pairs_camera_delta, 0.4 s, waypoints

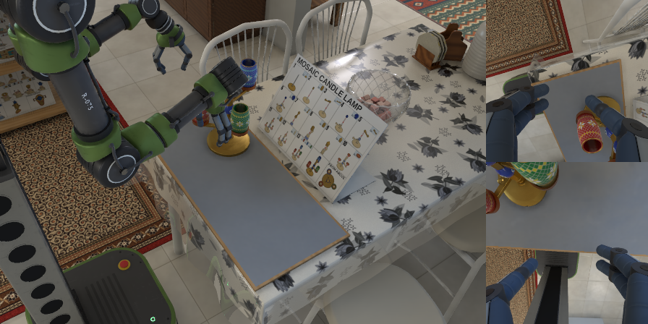R -90 -87 1307, -3 70 72, 67 55 -50, 80, tips 0 -49 145, 12 48 146, -12 48 147. L -234 -318 1549, -4 70 72, 98 -12 17, 50, tips 0 34 146, 12 -33 146, -12 -33 147. Base. Camera 1892, 3 -69 -72

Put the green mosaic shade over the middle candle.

done
